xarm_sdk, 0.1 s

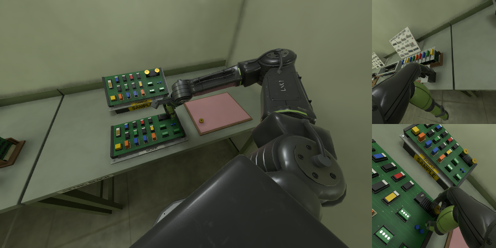R 489 -239 55, -2 1 -100, 100 -7 -2, 18, tips 15 20 124, 18 64 124, 6 43 74, -10 40 66, -22 39 60. L 437 382 262, -1 -1 -100, -98 -20 1, 96, tips 15 12 123, 21 -106 124, 4 -106 125, -13 -107 122, -28 -104 102. Base. Head -36 51. Camera 83 -41 521, 51 -38 -77, -59 -80 0
right.set_servo_cartesian([488.5, -239.3, 55.3, -178.9, -0.8, 86.0])
right.set_gripper_position(163)
right.move_thumb(15.2, 20.4, 124.2)
right.move_index(18.4, 64.3, 124.1)
right.move_middle(6.5, 43.4, 74.3)
right.move_ring(-9.8, 40.0, 65.9)
right.move_little(-21.5, 38.8, 59.7)
left.set_servo_cartesian([437.3, 382.4, 261.6, 179.6, -0.3, -78.5])
left.set_gripper_position(850)
left.move_thumb(15.0, 12.0, 123.1)
left.move_index(21.1, -105.6, 124.2)
left.move_middle(4.0, -106.2, 125.3)
left.move_ring(-12.5, -106.9, 121.5)
left.move_little(-28.1, -104.4, 102.2)
base.move(0.0, 0.0, 0.0)
head.move(-36.5, 50.7)

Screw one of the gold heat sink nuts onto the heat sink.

right.set_servo_cartesian([480.5, -263.0, 54.8, -179.1, 0.0, 84.7])
right.set_gripper_position(233)
right.move_thumb(15.0, 19.9, 124.2)
right.move_index(14.4, 80.3, 126.1)
right.move_middle(5.7, 43.2, 74.0)
right.move_ring(-9.9, 40.1, 65.2)
right.move_little(-21.5, 39.3, 59.6)
left.set_servo_cartesian([437.5, 381.4, 261.8, 179.6, -0.3, -78.5])
base.move(0.0, 0.2, 0.0)
